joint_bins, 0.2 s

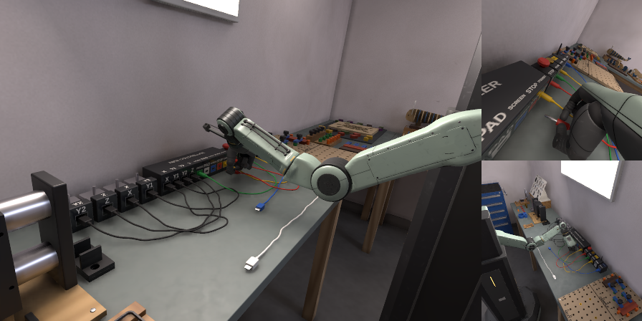R joints 86 47 65 -40 -102 84, 5 -709 24, -2 -15 -99, -100 -3 2, 0, tips 22 42 129, 24 68 131, 8 54 75, -14 52 68. Torso joints 468. Base. Camera 831 -130 425, -78 -53 -33, -58 81 9

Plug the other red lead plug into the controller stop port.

126 108 165 134 128 112 0 129 130 127 129 126 127 128 128 128 128 128 128 128 128 128 128
